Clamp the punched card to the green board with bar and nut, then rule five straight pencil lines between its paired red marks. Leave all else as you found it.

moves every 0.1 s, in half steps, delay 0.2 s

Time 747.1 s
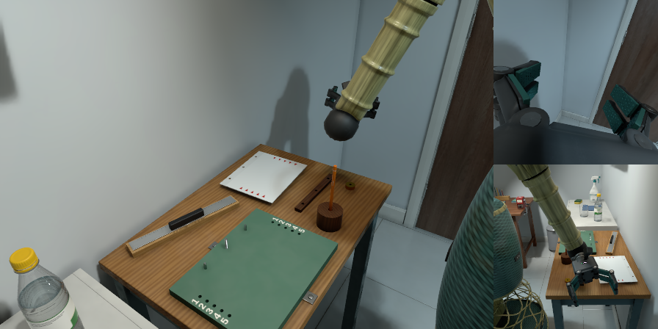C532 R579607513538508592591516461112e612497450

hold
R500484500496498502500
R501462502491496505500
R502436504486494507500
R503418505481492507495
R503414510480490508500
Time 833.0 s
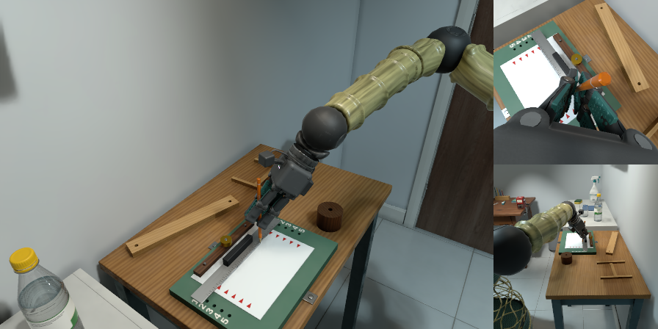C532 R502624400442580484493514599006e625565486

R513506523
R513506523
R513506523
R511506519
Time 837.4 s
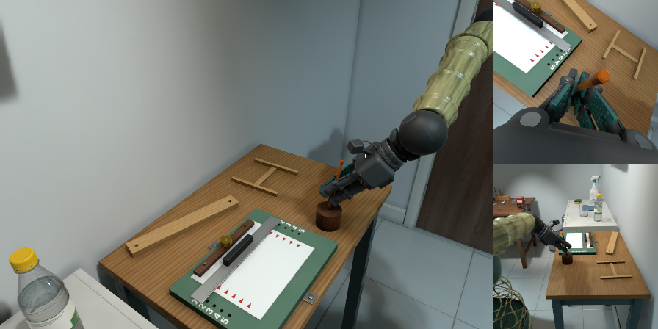C532 R544624417434573518526500596006e659555494

R497510499
R497510499
R500508500
hold
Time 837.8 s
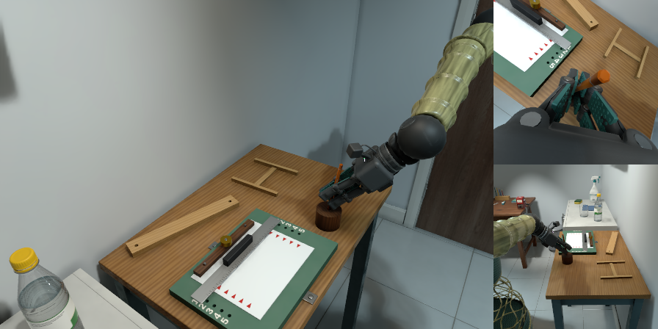C532 R544626417434573518526500596006e658556494

hold
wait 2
R499498498500500500534
hold
R500500500
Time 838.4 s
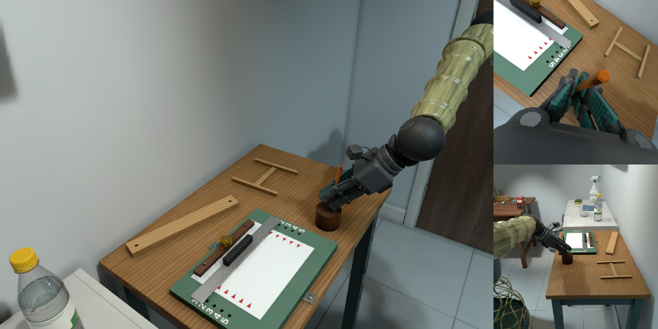C532 R544627417434573518526500596006e658557494

hold
R500488500500500500505
R501466497e512486497
R505444498500500500508e521476493
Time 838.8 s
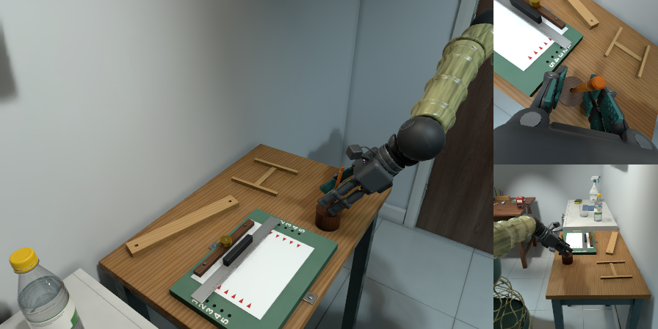C532 R544627417434573518526500596040e658557494

R506426499e530464489
R505414498500500500510e531460486
R506412495e530460484
R501416493500500500510e521462484
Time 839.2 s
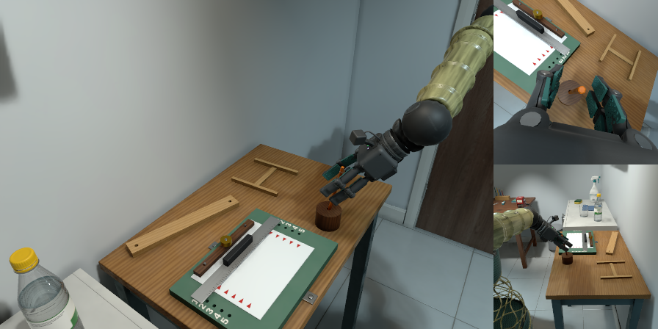C532 R545616417434573518526500596053e662552493

R492428486e504464480
R471446474500500500508e474466477
R450468457e440466468
R437492447499504498508e412468461
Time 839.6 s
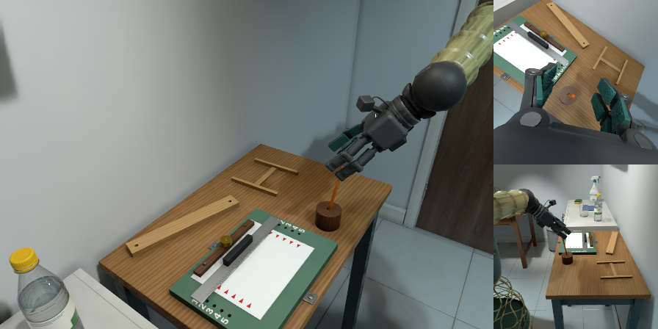C532 R545599415434573518526500596073e667543489

R433514440498512496500e394470449
R434536436497518493507e381474440
R432554432496522491500e368484432
R432568432496524491507e365496429
